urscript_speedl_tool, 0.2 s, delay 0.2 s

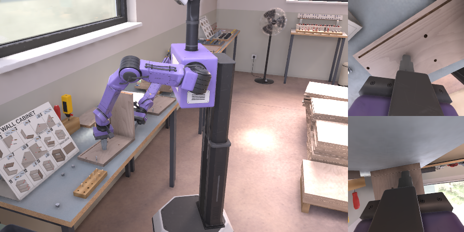R -239 827 1577, -36 50 -79, 91 0 -42, 0. L -358 831 1400, -8 99 15, 90 1 44, 0. Base. Camera 1663, 0 42 91, 100 -1 0

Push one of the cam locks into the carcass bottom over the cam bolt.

speedl(in_tool([-0.013, 0.000, 0.029, 0.00, 0.00, 0.00]), a=5) # right
rq_move(255) # right
speedl(in_tool([0.000, 0.000, 0.000, 0.00, 0.00, 0.00]), a=5) # left
rq_move(255) # left
set_base([0.000, 0.000, 0.00])
